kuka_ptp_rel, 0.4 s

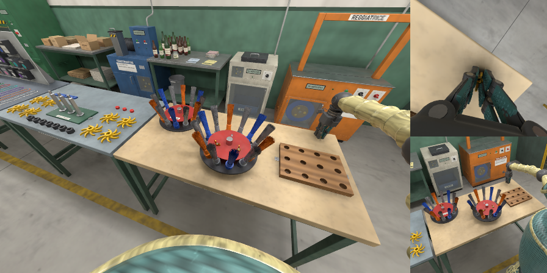R joints 97 31 56 40 118 76 -9, 1002 -459 19, 0 0 -100, 23 -97 0, 12. Torso joints 621. Base. Camera 131 23 627, 72 21 -67, 28 -96 0

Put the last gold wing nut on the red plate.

PTP_REL {A1 1.44, A2 0.32, A3 0.08, A4 0.83, A5 -0.14, A6 1.10, A7 -0.06}
GRIP(0.2)
